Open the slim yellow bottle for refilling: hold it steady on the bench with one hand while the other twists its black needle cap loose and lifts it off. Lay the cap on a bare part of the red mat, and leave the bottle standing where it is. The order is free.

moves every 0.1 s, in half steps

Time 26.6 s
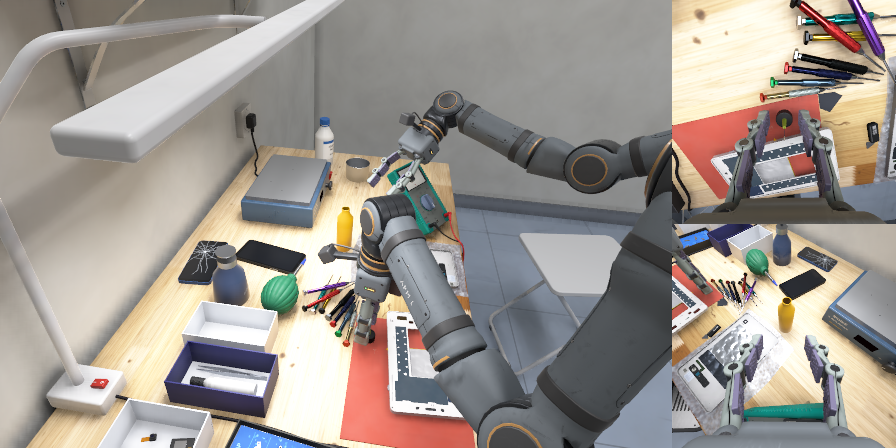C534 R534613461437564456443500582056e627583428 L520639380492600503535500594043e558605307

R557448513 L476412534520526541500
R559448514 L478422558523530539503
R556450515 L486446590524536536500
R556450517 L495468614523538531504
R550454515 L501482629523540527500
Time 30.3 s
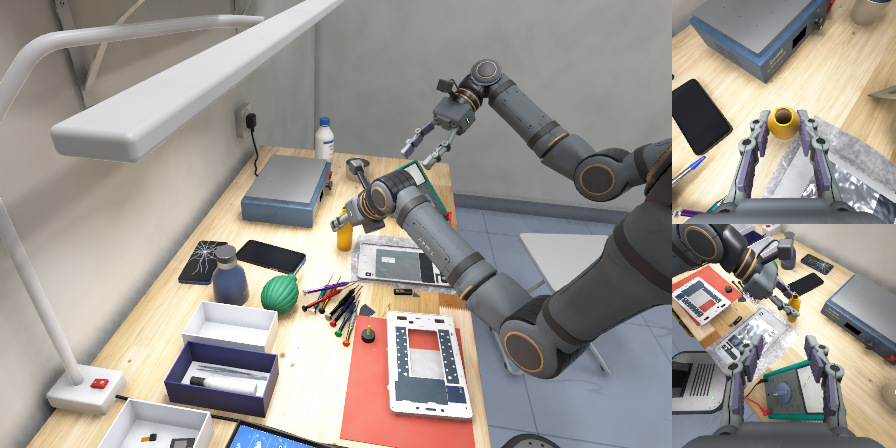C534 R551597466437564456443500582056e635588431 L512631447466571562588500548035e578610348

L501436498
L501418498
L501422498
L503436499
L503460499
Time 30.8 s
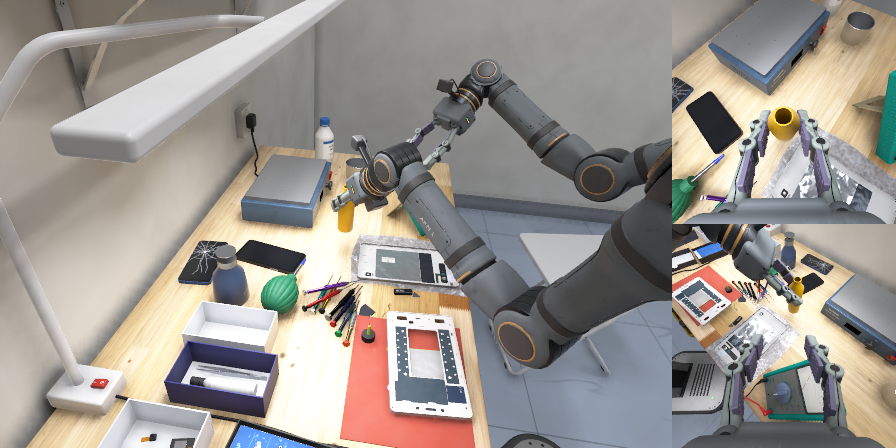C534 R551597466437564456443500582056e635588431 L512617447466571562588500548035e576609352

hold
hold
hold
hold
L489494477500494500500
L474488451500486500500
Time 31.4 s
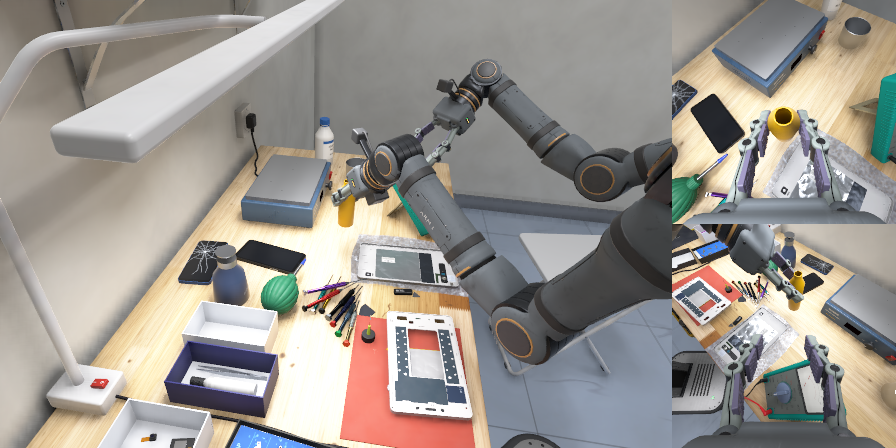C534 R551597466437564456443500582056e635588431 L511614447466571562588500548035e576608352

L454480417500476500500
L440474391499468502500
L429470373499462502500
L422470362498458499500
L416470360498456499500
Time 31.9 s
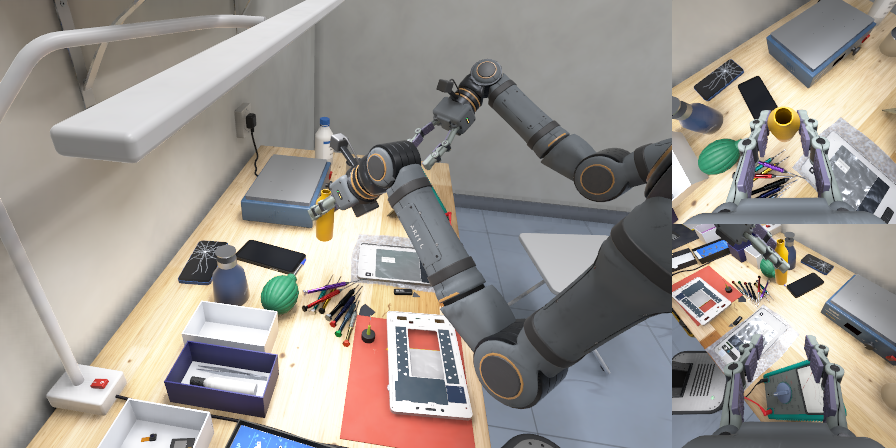C534 R551597466437564456443500582056e635588431 L499610425453570553574500567035e563610334

L412474361498456499500
L404478366499456502500
L398484371499454502500
L389490378499454502500
L383494384500454500500
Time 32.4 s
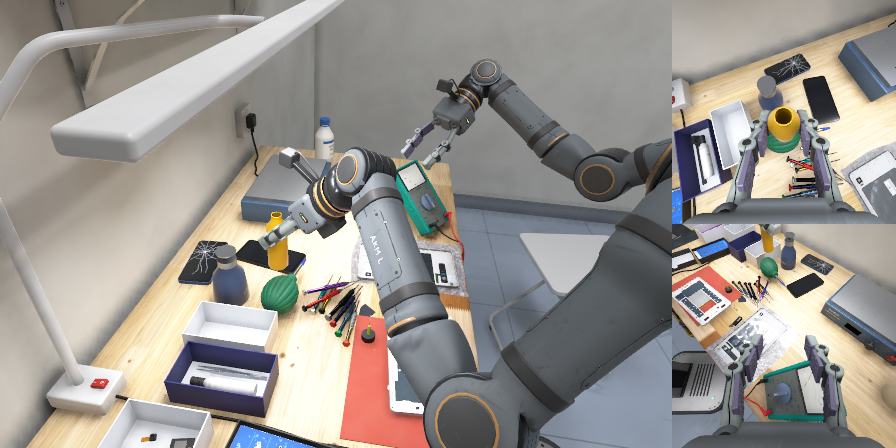C534 R551597466437564456443500582056e635588431 L478606397438571535549500587035e540594305

L379496389500454500500
L376498393499456502500
L372500398499456502500
L369502401499458502500
L369506405499458502500
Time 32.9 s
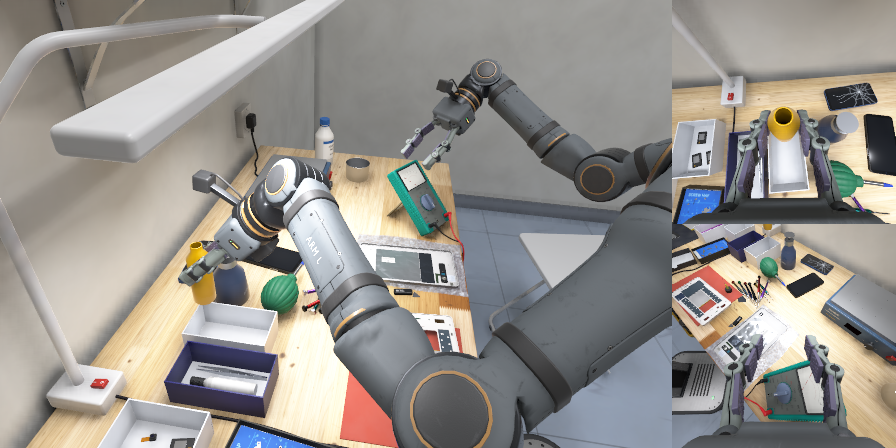C534 R551597466437564456443500582056e635588431 L453607376431571515521500598035e530578297

L376516410499460502500
L402550429499468502500
L434586452499478502500
L468610476
L492608491
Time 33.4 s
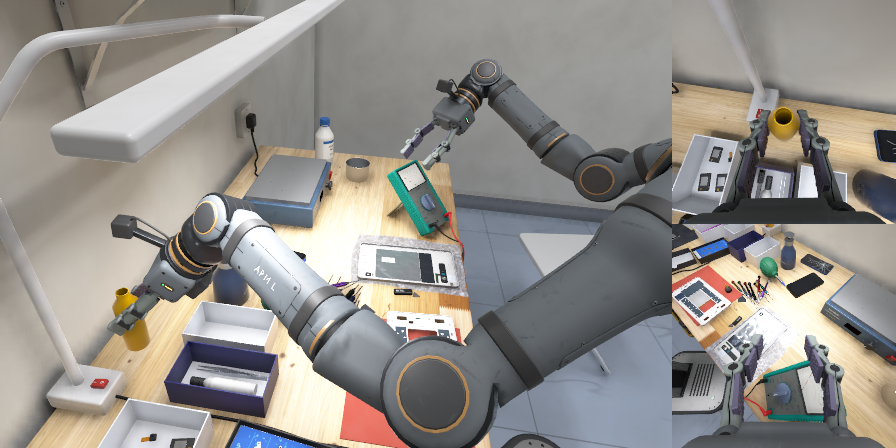C534 R551597466437564456443500582056e635588431 L429619360430571498496500600035e530583306

L504584499
L508558503
L508532503498500499500
hold
L504502501
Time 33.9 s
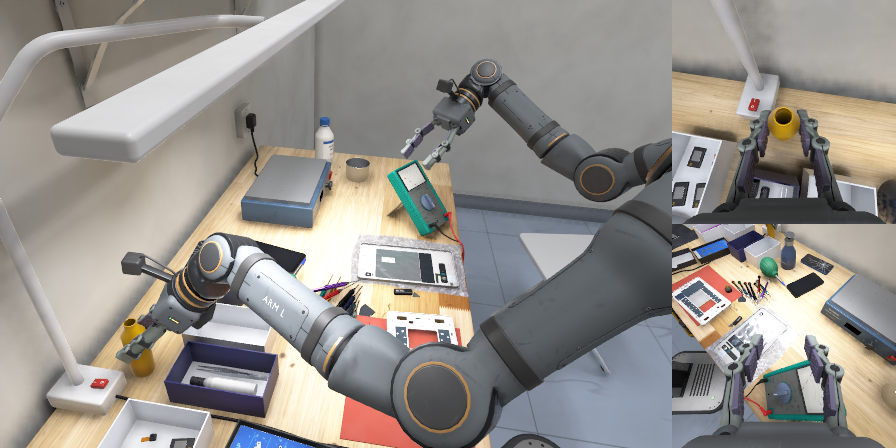C534 R551597466437564456443500582056e635588431 L429631360429571497496500600035e533588310

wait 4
L504496501
hold
hold
hold
L504496499500500500517
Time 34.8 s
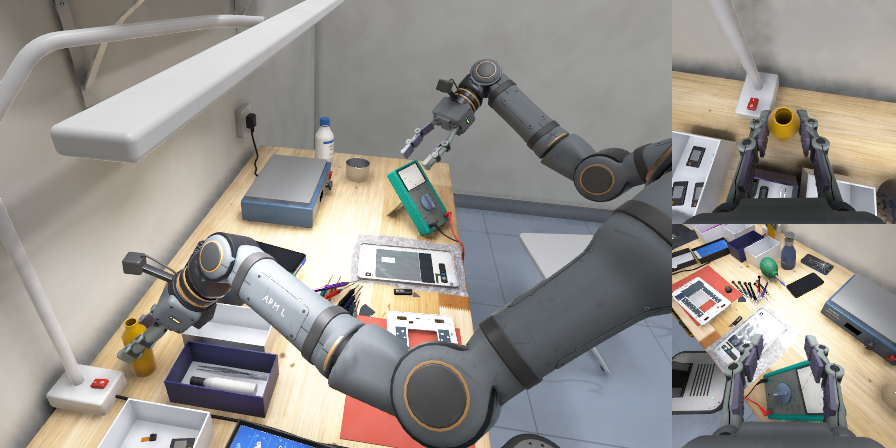C534 R551597466437564456443500582056e635588431 L429632360429571497496501600035e533589311

hold
hold
L503496499
hold
hold
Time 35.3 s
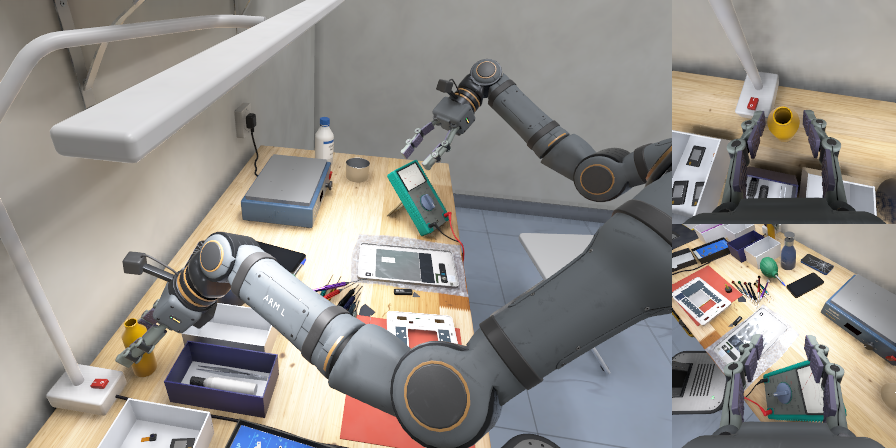C534 R551597466437564456443500582056e635588431 L429632360430571497496501600052e533589310

L504494499502500501508
L519480500
L537464502500500500507
L565446507
L584432514
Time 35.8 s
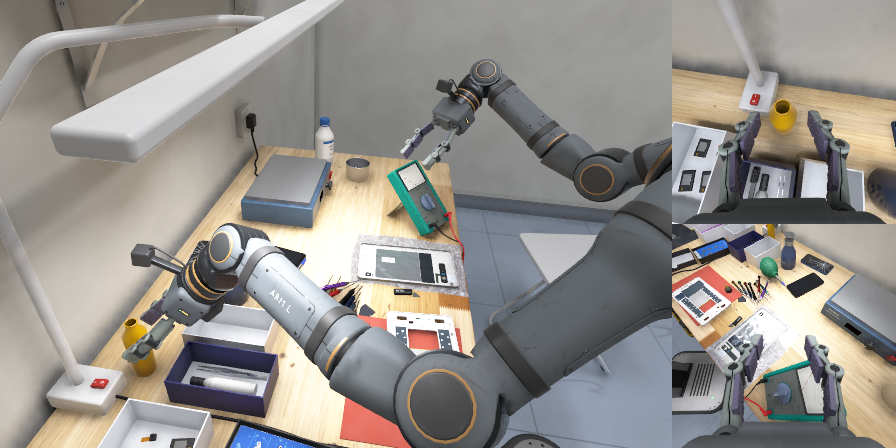C534 R551597466437564456443501582056e635588431 L434627361429571497496500600064e533587305

L599428521
L600432521500500500500
L587444519
L567456514
L539474509
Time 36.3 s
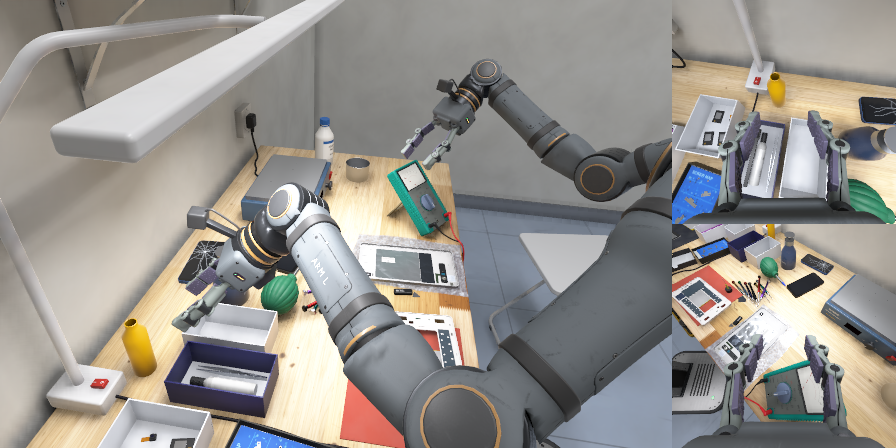C534 R551597466437564456443500582056e635588431 L453614365429570497496500600064e533581295

L520486503
hold
hold
hold
hold
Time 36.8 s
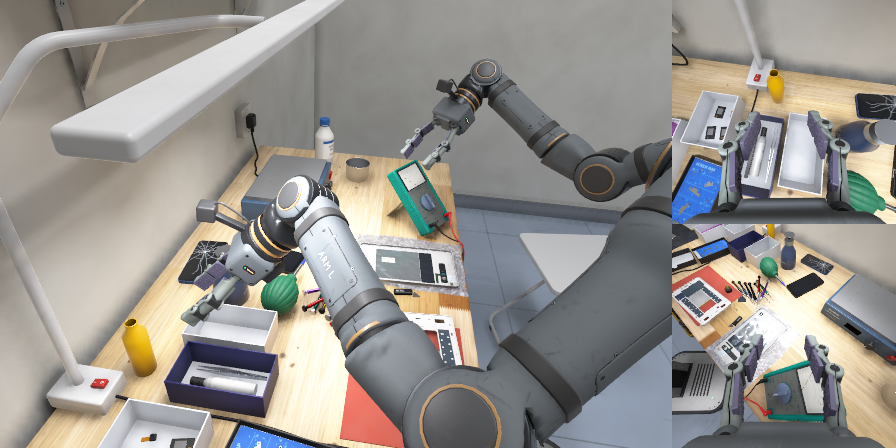C534 R551597466437564456443500582056e635588431 L455613366429571497496500600064e533580295

hold
hold
hold
hold
hold
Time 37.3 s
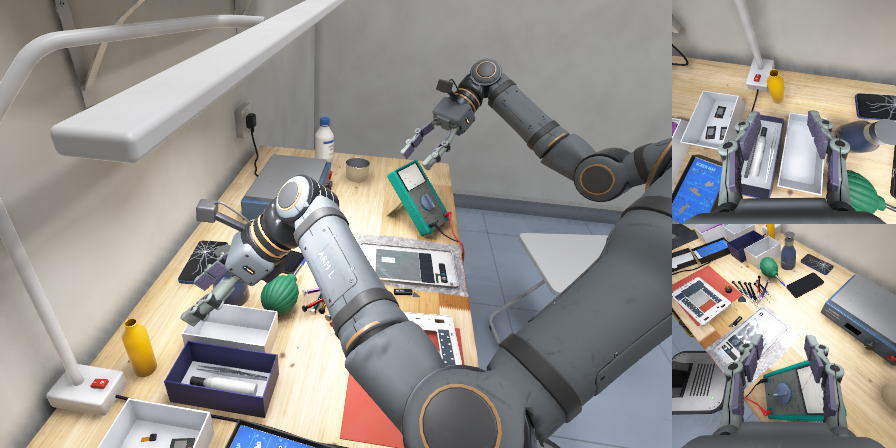C534 R551597466437564456443500582056e635588431 L455613366429571497496500600064e533580295

done
